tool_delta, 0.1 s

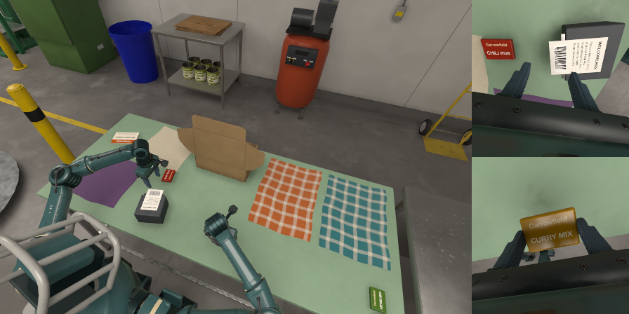R -27 888 389, 9 97 25, 93 0 -36, 79. L -365 880 654, 0 100 0, -36 0 -93, 60. Base. Camera 1857, 2 74 68, 100 -2 0

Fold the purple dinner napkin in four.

R500500500500500500490 L500500500500500500500 B500503500
